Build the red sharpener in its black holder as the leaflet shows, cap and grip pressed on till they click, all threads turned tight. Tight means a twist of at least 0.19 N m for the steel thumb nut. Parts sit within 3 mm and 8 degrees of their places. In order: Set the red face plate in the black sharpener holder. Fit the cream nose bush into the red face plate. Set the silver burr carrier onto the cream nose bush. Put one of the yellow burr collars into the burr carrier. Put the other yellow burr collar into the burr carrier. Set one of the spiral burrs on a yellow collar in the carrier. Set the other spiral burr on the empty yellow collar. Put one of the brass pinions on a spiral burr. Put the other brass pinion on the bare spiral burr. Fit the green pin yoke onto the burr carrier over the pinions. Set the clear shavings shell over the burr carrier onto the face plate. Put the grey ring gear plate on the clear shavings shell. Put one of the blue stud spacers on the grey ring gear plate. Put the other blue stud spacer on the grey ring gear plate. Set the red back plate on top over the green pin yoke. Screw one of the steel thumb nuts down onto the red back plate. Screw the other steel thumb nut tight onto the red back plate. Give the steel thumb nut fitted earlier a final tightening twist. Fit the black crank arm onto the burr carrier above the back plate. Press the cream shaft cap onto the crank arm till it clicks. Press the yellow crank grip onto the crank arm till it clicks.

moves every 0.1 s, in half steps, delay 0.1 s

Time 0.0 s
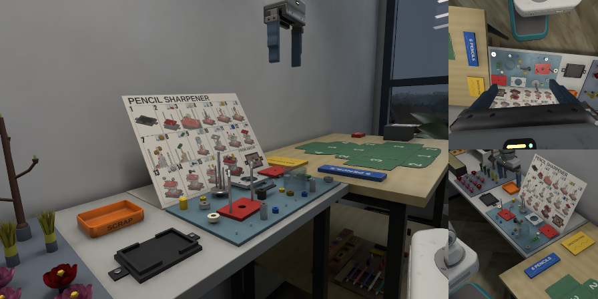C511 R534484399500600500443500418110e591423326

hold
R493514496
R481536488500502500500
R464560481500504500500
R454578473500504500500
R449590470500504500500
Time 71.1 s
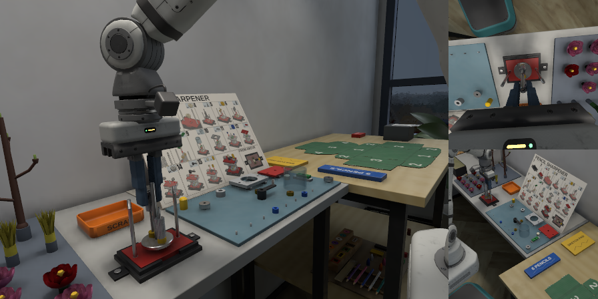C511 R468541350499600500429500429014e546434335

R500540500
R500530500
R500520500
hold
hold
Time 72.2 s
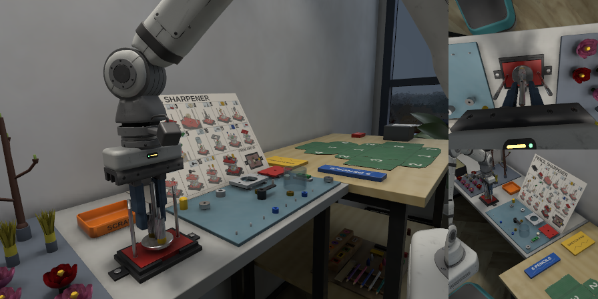C511 R468550350499600500429500429023e541436336

hold
R500472500
R500444500
R502416499
R505406504500500500507
R522418525
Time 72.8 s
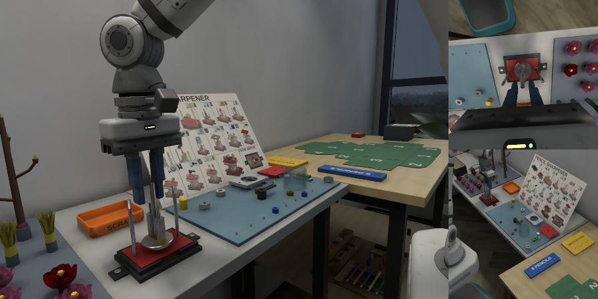C511 R468537350499600500429500429023e546434335

R541446550
R557488567
R565522576
R565540581
R565542581
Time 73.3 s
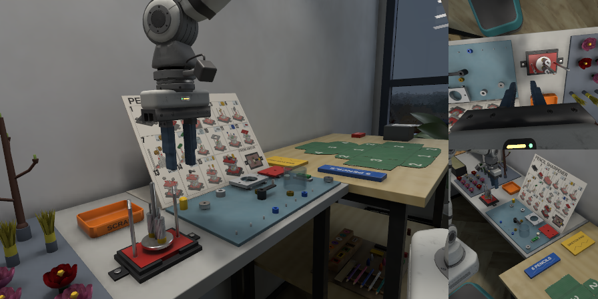C511 R481531365499600500429499429030e558429337

R566542579
R566542579
R566544579
R566544579
R566542579
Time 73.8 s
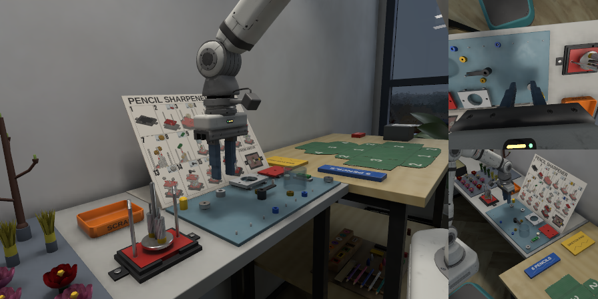C511 R499543387499600500429499429030e562429345

R566542579
R559540572
R554536564
R539526550
R527516533
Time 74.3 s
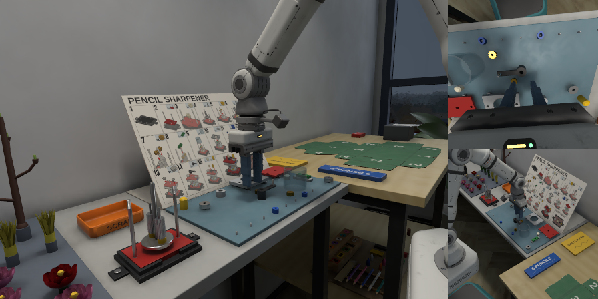C511 R515553405499600500429499430030e563431355

R514508517
hold
hold
hold
hold
hold
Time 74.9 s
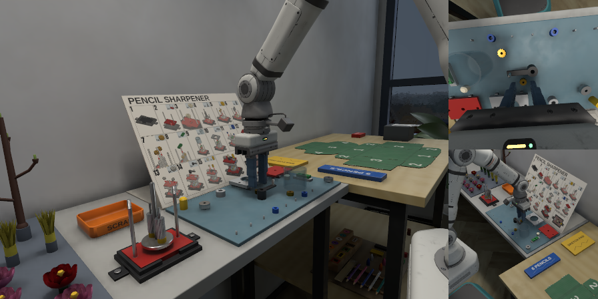C511 R518555409499600501429500429030e563432358

hold
R500512500
R500524500
R500526500
R500520500
R501510498
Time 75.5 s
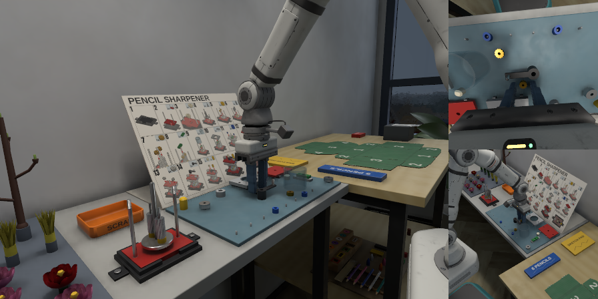C511 R518559409499600501429500429030e561433360

hold
hold
R500500500500500500470
hold
hold
hold
